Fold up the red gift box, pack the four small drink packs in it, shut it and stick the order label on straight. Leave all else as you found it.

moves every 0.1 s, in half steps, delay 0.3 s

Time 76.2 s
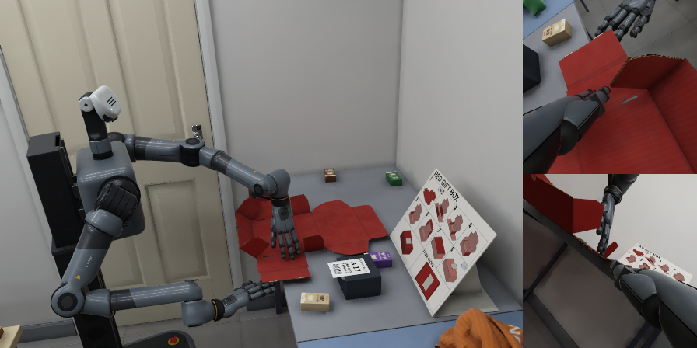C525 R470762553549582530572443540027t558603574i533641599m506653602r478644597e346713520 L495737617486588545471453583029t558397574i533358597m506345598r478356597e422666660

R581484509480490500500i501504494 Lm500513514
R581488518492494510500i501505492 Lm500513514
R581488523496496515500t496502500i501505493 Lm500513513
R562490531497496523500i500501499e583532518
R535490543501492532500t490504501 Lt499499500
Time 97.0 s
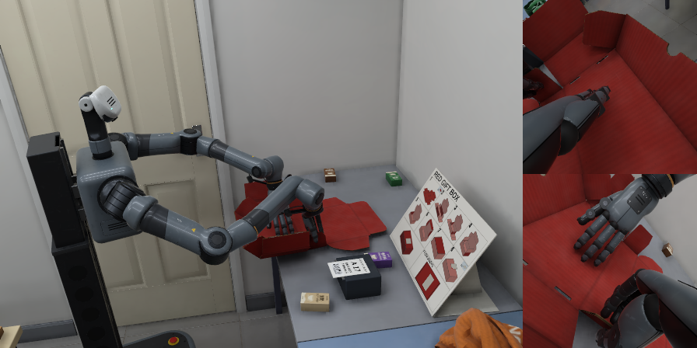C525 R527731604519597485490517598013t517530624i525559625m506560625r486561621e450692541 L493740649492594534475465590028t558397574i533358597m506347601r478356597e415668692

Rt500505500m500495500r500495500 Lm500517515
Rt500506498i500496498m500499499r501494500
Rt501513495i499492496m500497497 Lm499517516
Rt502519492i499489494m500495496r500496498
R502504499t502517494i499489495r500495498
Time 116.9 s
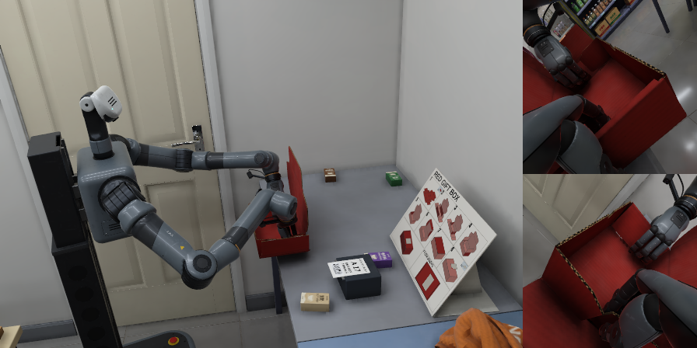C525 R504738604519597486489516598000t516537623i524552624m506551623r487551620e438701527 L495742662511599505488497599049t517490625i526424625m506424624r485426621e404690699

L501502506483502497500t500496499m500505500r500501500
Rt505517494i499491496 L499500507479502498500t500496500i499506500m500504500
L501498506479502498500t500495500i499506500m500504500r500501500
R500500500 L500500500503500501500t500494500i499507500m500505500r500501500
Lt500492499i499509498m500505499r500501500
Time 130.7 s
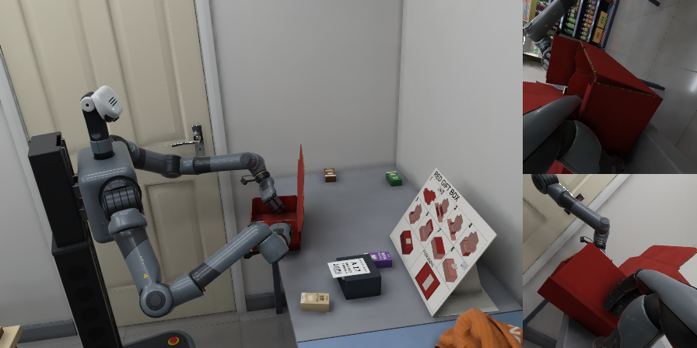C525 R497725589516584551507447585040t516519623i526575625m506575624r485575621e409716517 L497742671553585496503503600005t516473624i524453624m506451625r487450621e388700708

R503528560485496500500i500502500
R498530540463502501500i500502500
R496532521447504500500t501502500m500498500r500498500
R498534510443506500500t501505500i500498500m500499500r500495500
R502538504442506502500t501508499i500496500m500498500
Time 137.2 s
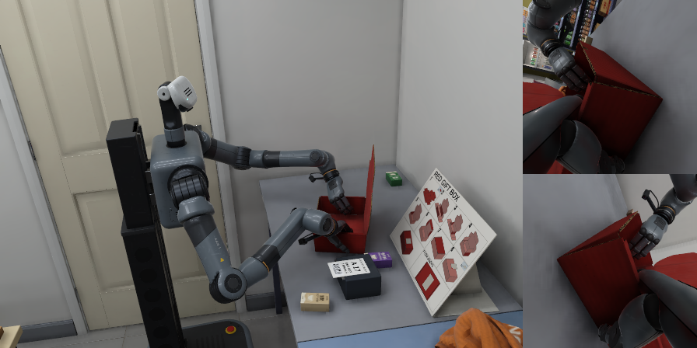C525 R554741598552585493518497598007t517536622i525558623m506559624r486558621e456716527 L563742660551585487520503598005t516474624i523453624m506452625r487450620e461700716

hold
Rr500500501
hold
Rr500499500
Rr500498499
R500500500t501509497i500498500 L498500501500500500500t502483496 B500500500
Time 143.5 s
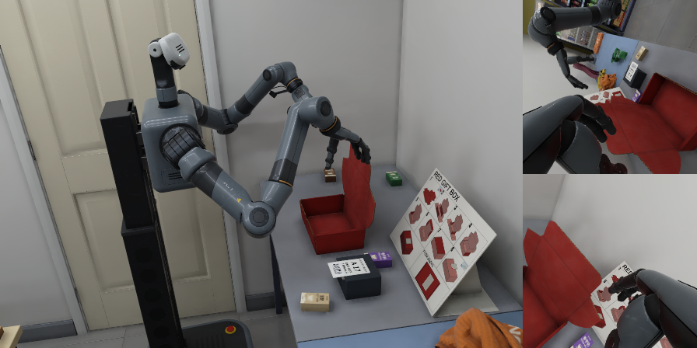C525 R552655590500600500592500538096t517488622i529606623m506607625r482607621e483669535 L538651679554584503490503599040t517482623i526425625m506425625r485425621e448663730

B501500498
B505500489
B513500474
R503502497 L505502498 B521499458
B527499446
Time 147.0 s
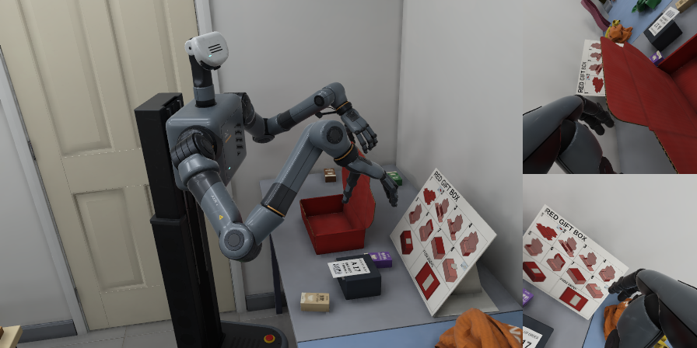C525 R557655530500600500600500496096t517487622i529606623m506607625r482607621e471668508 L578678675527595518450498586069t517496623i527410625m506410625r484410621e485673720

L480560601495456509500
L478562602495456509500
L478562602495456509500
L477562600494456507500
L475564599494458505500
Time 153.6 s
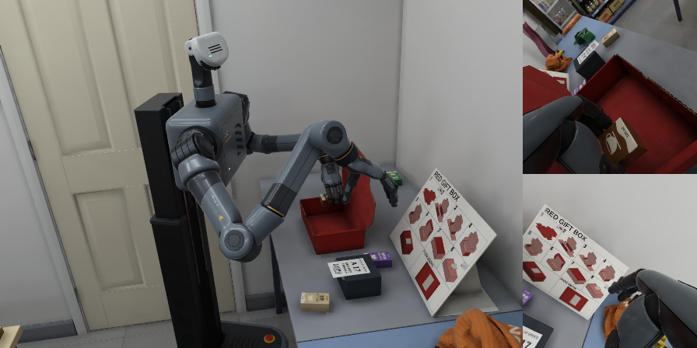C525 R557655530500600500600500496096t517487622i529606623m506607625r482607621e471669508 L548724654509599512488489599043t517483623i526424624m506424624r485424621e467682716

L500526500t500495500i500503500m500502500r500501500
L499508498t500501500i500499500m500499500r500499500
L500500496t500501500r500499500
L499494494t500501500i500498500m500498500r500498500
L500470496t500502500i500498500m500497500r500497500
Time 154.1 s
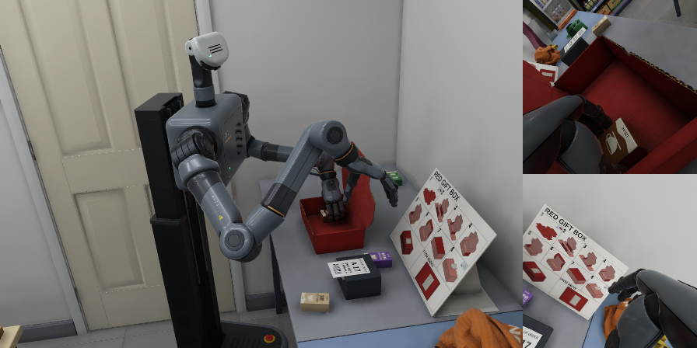C525 R557655530500600500600500496096t517487622i529606623m506607625r482607621e471669508 L548740654509599512487489599044t517484624i526423625m506423625r485424621e465684713

L499440498t500505500i501494500m500494500r499493500e502494505
L498412501t500508500i501493500m500493500r499492500e507492510
L496400506498498501500t500502500i500498500m500499500r500498500e507486515
L487422534496490502500t500504500i500496500m500495500r500495500e479484521
L475456566492482501500t500505500i501494500m500494500r499494500e439482521
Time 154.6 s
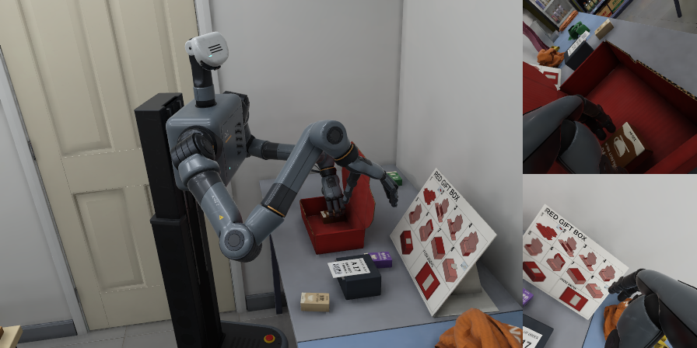C525 R557655530500600500600500496096t517487622i529606623m506607625r482607621e471668508 L548733653510599512488490599051t517487624i527420625m506420625r484420621e466684714

L470482595487472501500e407482513
L473496611487464499500i500497500e399482500
L489502617486458498500e411488488
L508504619488454497500e437496482
L533506612489450496500
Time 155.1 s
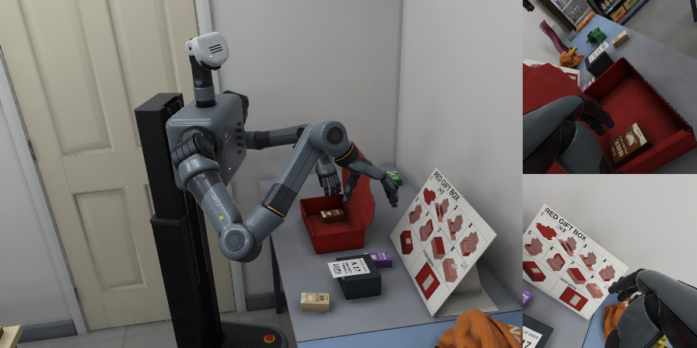C525 R557655530500600500600500496096t517487622i529606623m506607625r482607621e471669508 L543716666508599507474496597068t517495624i527411625m506411625r484411621e455679718

L557508602489446496500
L581506586491446495500
L598506570494448496500
L608504554496452495500
L614504543496456495500
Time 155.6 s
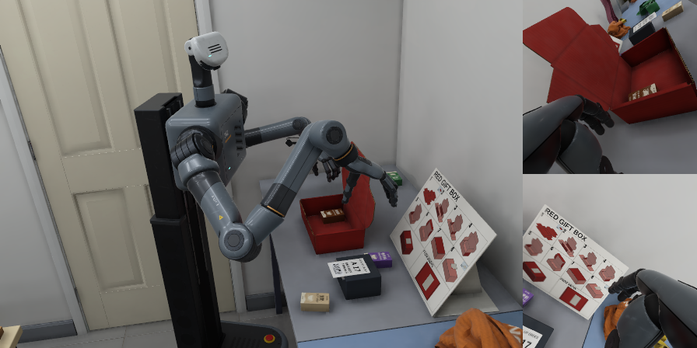C525 R557655530500600500600500496096t517487622i529606623m506607625r482607621e471669508 L547717697511599498435508575070t517496624i527410625m506410625r484410621e441679713

L619504534498458496500
L620504527498460496500e600520474
L620504523498464496500e604514468
L623504519498466496500
L623502519498466496500
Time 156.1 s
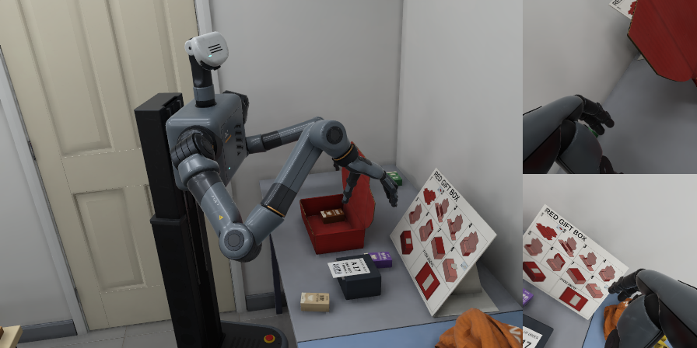C525 R557655530500600500600500496096t517487622i529606623m506607625r482607621e471668508 L576719712514599498409514540070t517496624i527410625m506410625r484410621e462686711

L623502519498466496500
L623502519500468496500
L614500519500472496500
L570496510501482497500
L525494502
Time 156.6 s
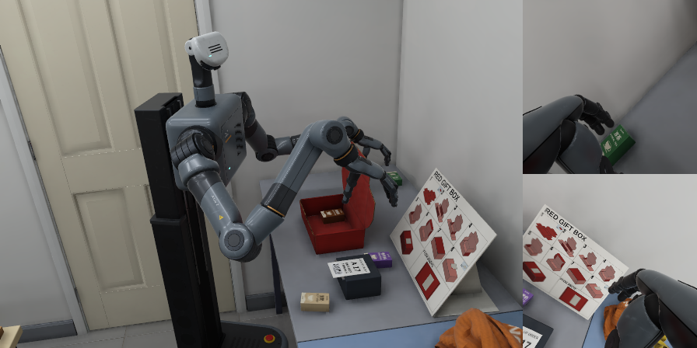C525 R557655530500600500600500496096t517487622i529606623m506607625r482607621e471668508 L608721719516599499402516507070t517496624i527410625m506410625r484410621e492685703

hold
hold
hold
hold
hold
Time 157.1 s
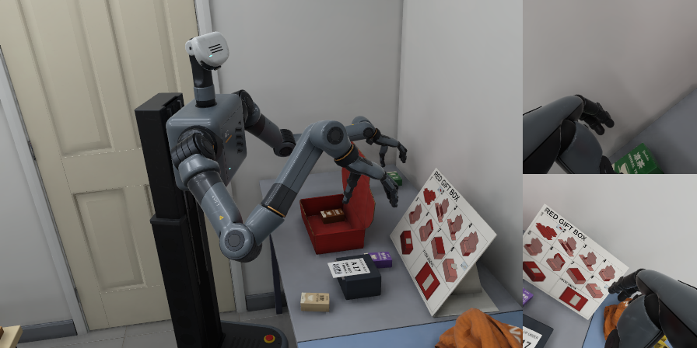C525 R557655530500600500600500496096t517487622i529606623m506607625r482607621e471668508 L624721722517599501402517494070t517496624i527410625m506410625r484410621e507679698

R500500500 L503500501
R500500500
hold
hold
hold
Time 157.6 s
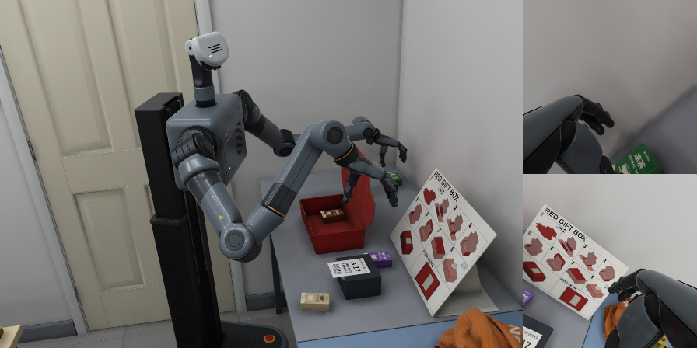C525 R557655530500600500600500496096t517487622i529606623m506607625r482607621e471668508 L624721722517599501402517494070t517496624i527410625m506410625r484410621e507679698

hold
L501530502
L503562503
L505570502
L505562502
L505554502
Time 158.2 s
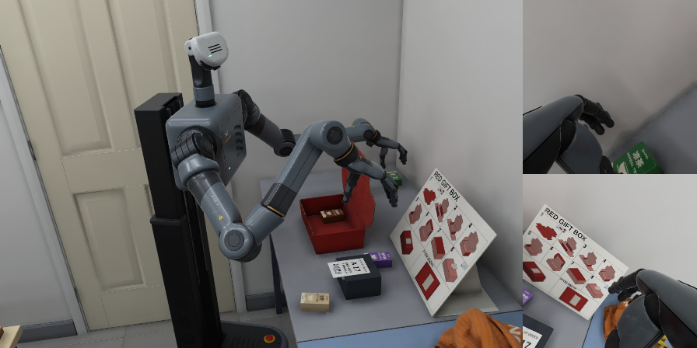C525 R557655530500600500600500496096t517487622i529606623m506607625r482607621e471668508 L624726723517599501402517494070t517496624i527410625m506410625r484410621e507679698

L503546501t500498500i500503500m500503500r500502500
L502526499t500492500i499508500m500508500r501508500
Lt500489500i499512500m500512500r501512500
Lt500489500i499512500m500512500r501512500
Lt500490500i499512500m500512500r501512500
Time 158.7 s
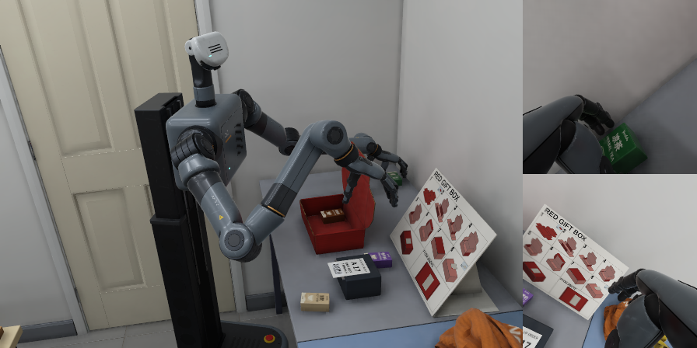C525 R557655530500600500600500496096t517487622i529606623m506607625r482607621e471668508 L626741723517599501402517494067t517496624i527412625m506411625r484411621e512677694

Lt500491500i500503500m500506500r501510500
Lt500498499m500500499r500501500
Lt501489499i500504499m500501499r500502499
Lt501482497i499509498m500503498r500503499
Lt501480497i499510498m500505499r500503499
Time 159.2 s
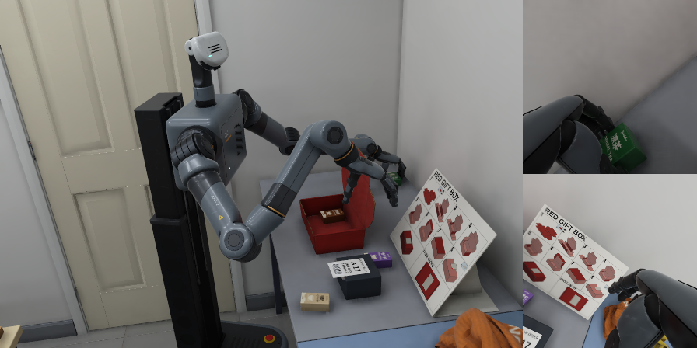C525 R557655530500600500600500496096t517487622i529606623m506607625r482607621e471668508 L626741723517598501402517494045t517487624i526424625m506425625r485425622e513676694

Lt501479496i499512498m500507499
Lm500507499
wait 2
L500496500
L500484500
L500468500
L500448500
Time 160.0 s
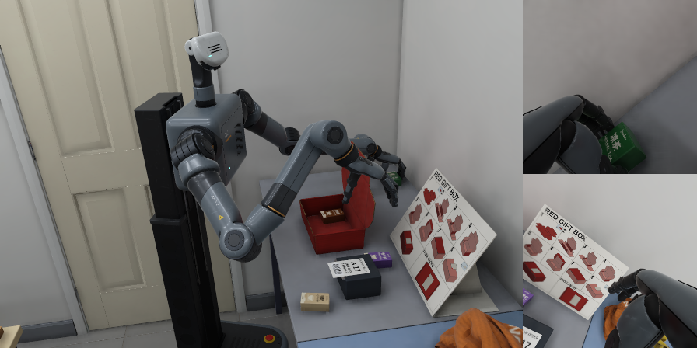C525 R557655530500600500600500496096t517487622i529606623m506607625r482607621e471668508 L626741723517599501402517494043t517485624i526425625m506425625r485425621e513676694

L500432500
L500420500
L491418500500504500500
L451442489500518500500
L409468480500532500500
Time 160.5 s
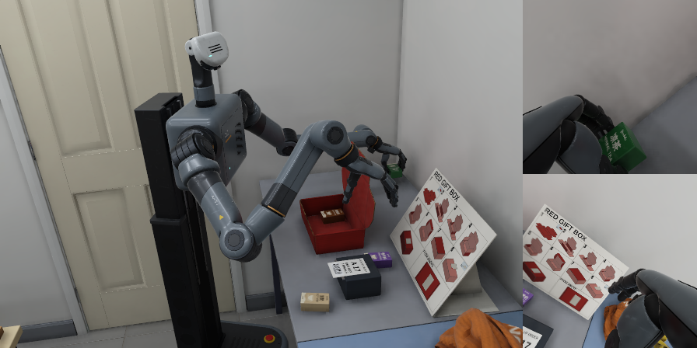C525 R557655530500600500600500496096t517487622i529606623m506607625r482607621e471668508 L626729723517598501402517494043t517485624i526425625m506425625r485425621e510678696

L385482479500540500500
L383482478500542500500
L384484478500540500500
L386484477498540501500e408506529
L387486474498540501500
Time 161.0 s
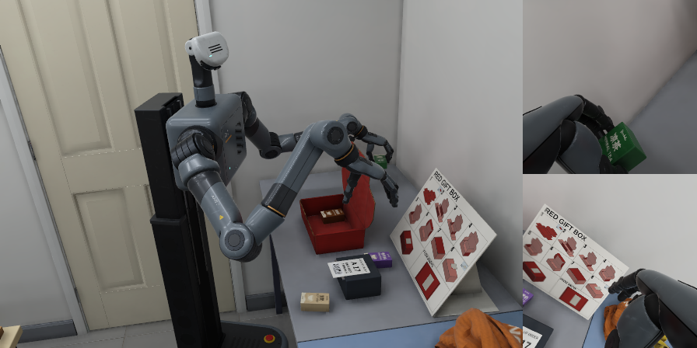C525 R557655530500600500600500496096t517487622i529606623m506607625r482607621e472668508 L607716719518598498403518518043t517485624i526425625m506425625r485425621e492683705

L387486470498540501500
L389488464499542503500
L391490459499542503500
L395492449496542502500
L402496439496542502500
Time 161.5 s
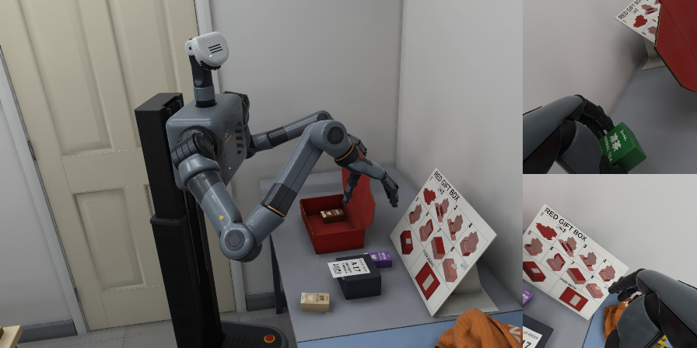C525 R557655530500600500600500496096t517487622i529606623m506607625r482607621e472668508 L576712711517598492416519551043t517485624i526425625m506425625r485425621e466685712

L412500428497542503500
L421502417497540503500
L432506408499540503500
L444508400499538503500e484502490
L457510394498534501500e500508489
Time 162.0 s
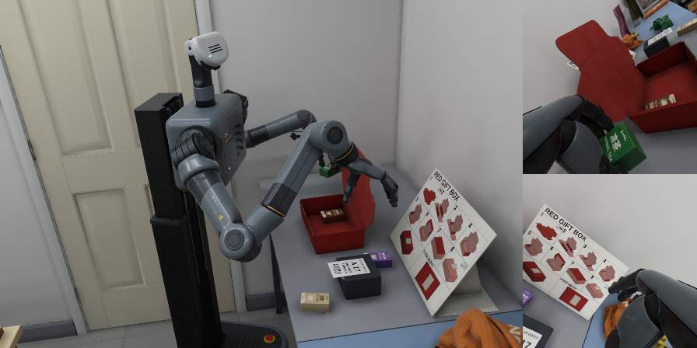C525 R557655530500600500600500496096t517487622i529606623m506607625r482607621e472668508 L550710694512598486442519579043t517485624i526425625m506425625r485425621e447682713

L468514390498532501500e513510494
L477516387501530502500e529512496
L484516387501528502500e541516493
L492518385500526500500e551520488
L496516394500524500500e556522483
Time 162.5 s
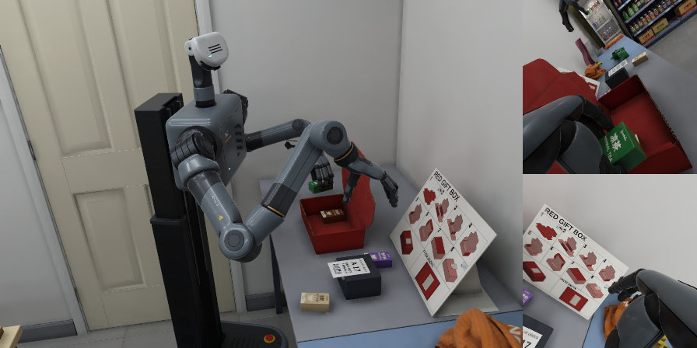C525 R557655530500600500600500496096t517487622i529606623m506607625r482607621e472669508 L538713665506598483470518594043t517485624i526425625m506425625r485425621e444683711

L499508435500514500500
L499502478
hold
hold
L500498500
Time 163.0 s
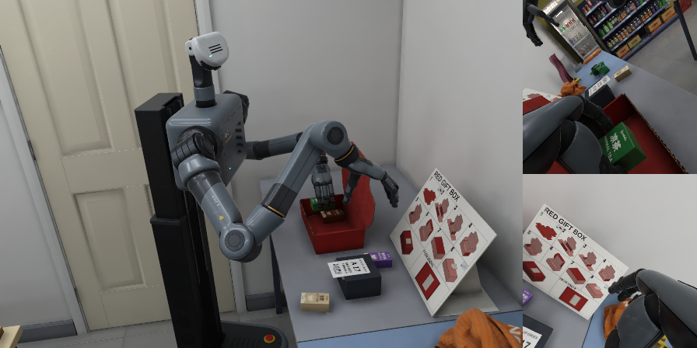C525 R557655530500600500600500496096t517487622i529606623m506607625r482607621e471668508 L537717640502599484489517598043t517485624i526425625m506425625r485425621e457687708

hold
hold
hold
L497530499
L495562498
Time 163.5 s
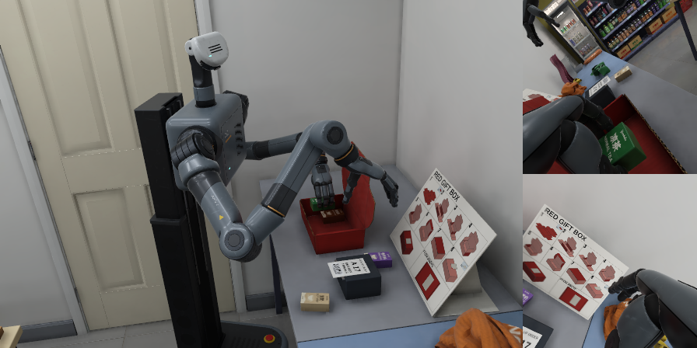C525 R557655530500600500600500496096t517487622i529606623m506607625r482607621e471668508 L536717640502599483489517598043t517485624i526425625m506425625r485425621e456687708

L497576499
L499576498
L500564500
L501550502t501484498i500509499m500505499r500501500
L501534502t500496500i500504500m500502500
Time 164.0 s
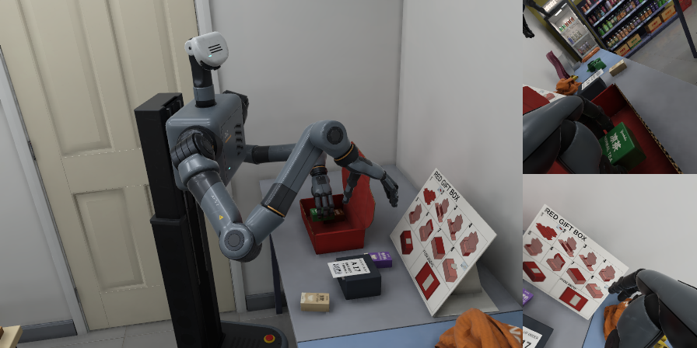C525 R557655530500600500600500496096t517487622i529606623m506607625r482607621e472669508 L536730640502599483489517598043t517485624i526425625m506425625r485425621e455688707

Lt500502500i500501500m500499500r500499500
Lt500502500m500499500r500498500
Lt500503500i500500499m500498500r500497500
Lt500503500i500499499m500498500r500496500
R498498501 Lt500506500i501495500m500493500r499493500
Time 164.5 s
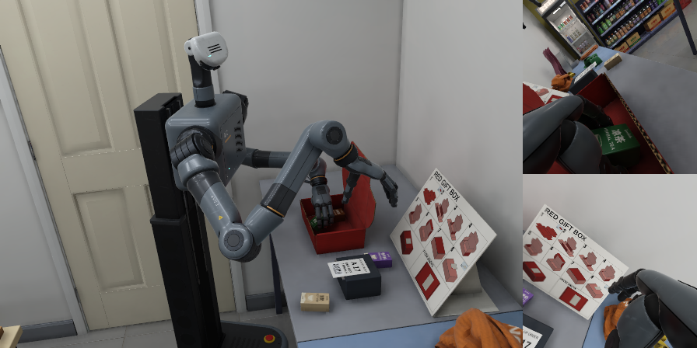C525 R557655530500600500600500496096t517487622i529606623m506607625r482607621e471669508 L536739640502599483489517598046t517486623i526422625m506424625r485425621e454689705

Lt500506500i501491500m500491500r499491500
Lt500504500
Li500496500
hold
Li500501500
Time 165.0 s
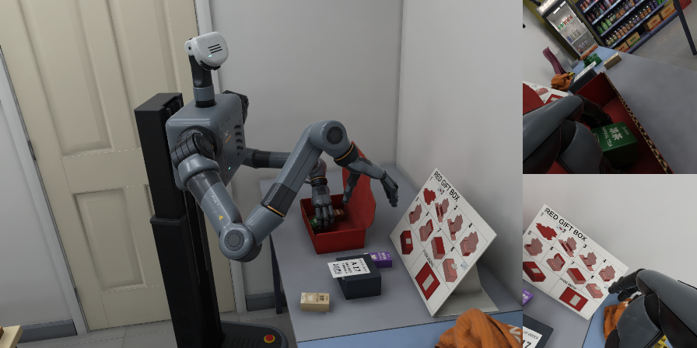C525 R557655530500600500600500496096t517487622i529606623m506607625r482607621e472668508 L536739640502599483489517598060t517492623i527416625m506416625r484416621e454689705

hold
hold
L500496500t500499500
L500476500e497500499
L500450500e499498503
L500424500e504494509
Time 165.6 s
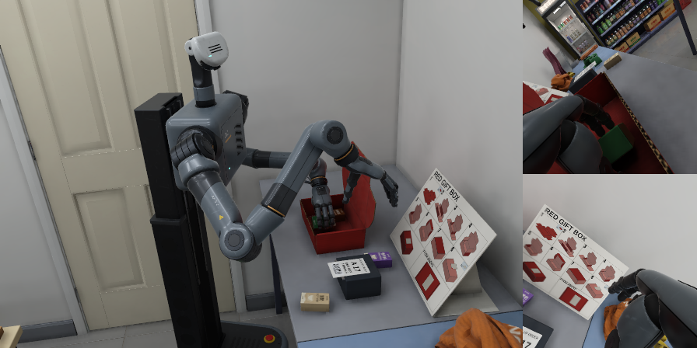C525 R557655530500600500600500496096t517487622i529606623m506607625r482607621e472668508 L536739640502599483489517598063t517493623i527414625m506414625r484414621e454689705

L500406500t500502500i500498500m500498500r500498500e511492515
L506398499500500504500t500508500i501492500m500492500r499492500e530496513
L514398498500500509500t500514500i501489500m500487499r499487500e550500508
L525398497502498514500t500516499i501484499m500483499r498483500
L533396496501494517500t500513498i501487499m500486500r499489500
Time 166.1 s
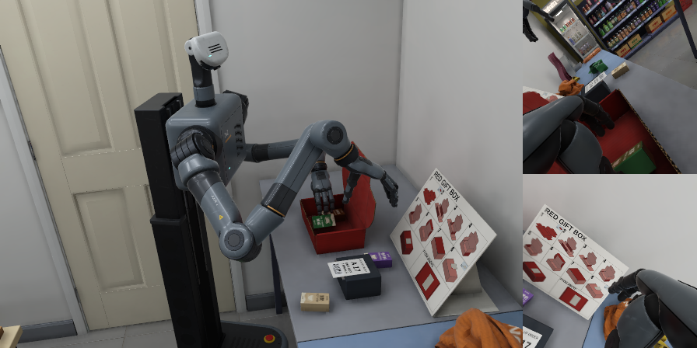C525 R557655530500600500600500496096t517487622i529606623m506607625r482607621e471668508 L536721640502599483489517598064t517493623i527413625m506413625r484413621e455688707

L537396494502490514500r499494500
L536396492504486514500r500497500
L534394493505480511500
L536396492505476506500e583478489
L542400492508470503500e583472489
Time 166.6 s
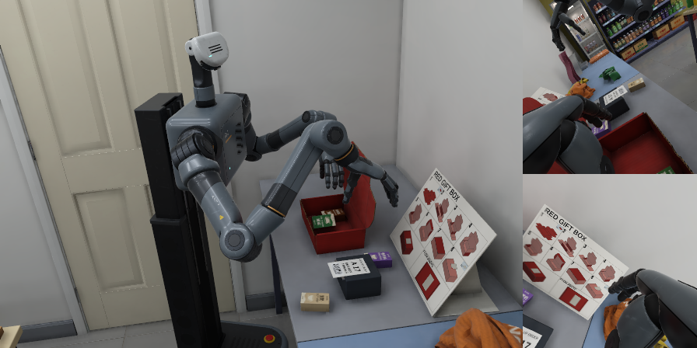C525 R557655530500600500600500496096t517487622i529606623m506607625r482607621e472669508 L544692639491598484481514597096t517512622i529394623m506393625r482395621e474687709

L549404491509462500500
L558414491510452498500
L565428493511446495500
L574448495513444494500
L582468496513444494500
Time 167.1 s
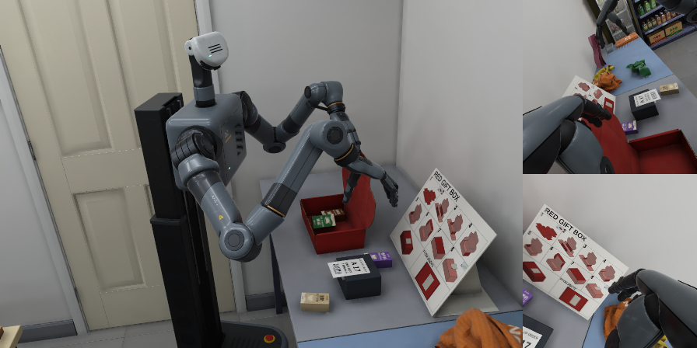C525 R557655530500600500600500496096t517487622i529606623m506607625r482607621e471668508 L556664637490599488453506588096t517512622i529394624m506393625r482393621e498679707

L591488498512442492500
L593504502512446492500
L560508501508468494500
L520506500503488497500
L500504500
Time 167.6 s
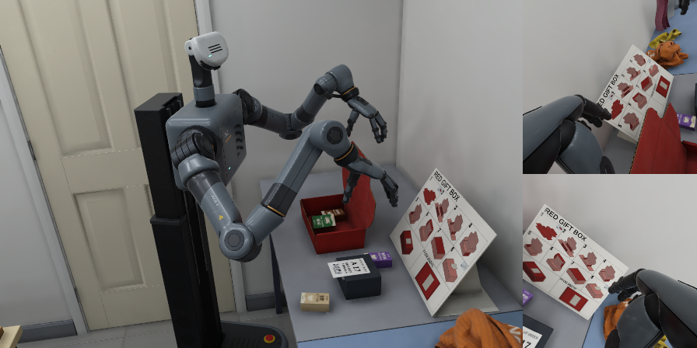C525 R557655530500600500600500496096t517487622i529606623m506607625r482607621e471668508 L578654637498600497415500552096t517513622i529394624m506393625r482393621e515665706

hold
hold
hold
hold
hold
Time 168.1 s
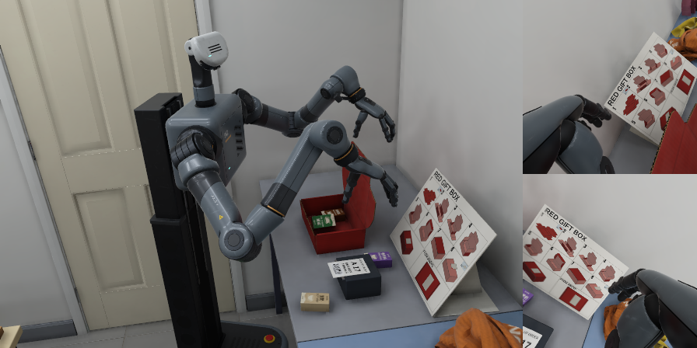C525 R557655530500600500600500496096t517487622i529606623m506607625r482607621e471668508 L583655637500600500410500544096t517513622i529394624m506393625r482393621e518663704

L498502501
hold
hold
hold
B499500502
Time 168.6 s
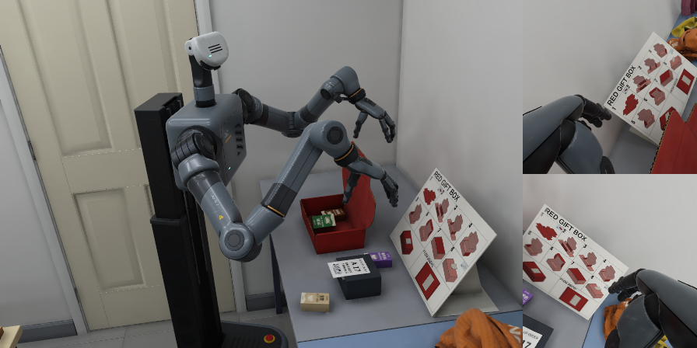C525 R557655530500600500600500496096t517487622i529606623m506607625r482607621e472668508 L583655637500600500410500544096t517513622i529394624m506393625r482393621e518663704

B492500512
B482500529
R494496505 L494496505 B472499547
R492492510 L489494509 B464498560
B460497566
B460497564
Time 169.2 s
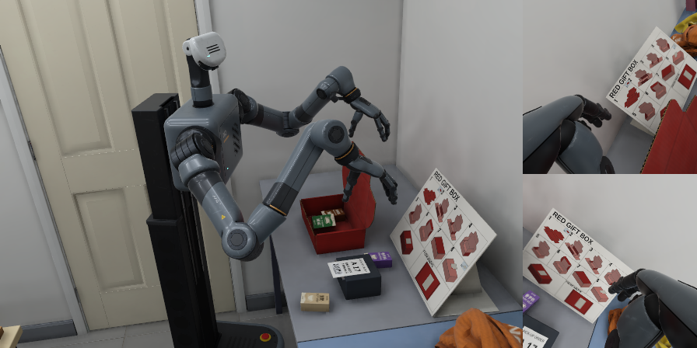C525 R557656537499600500600501502096t517487622i529606623m506607625r482607621e472668510 L578656645500600500408500539096t517513622i529394624m506393625r482393621e511663708

B464498557
B471499544
B480499530
R505504496 L507502497 B491499513
R505504496 L507502497
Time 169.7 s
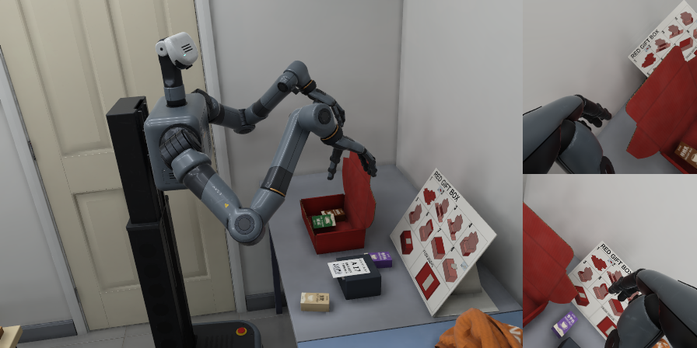C525 R551655572500600500597500525096t517487622i529606623m506607625r482607621e476668525 L545655682500600499401501517096t517513622i529394624m506393625r482393621e467663727

hold
hold
hold
L495498502
hold
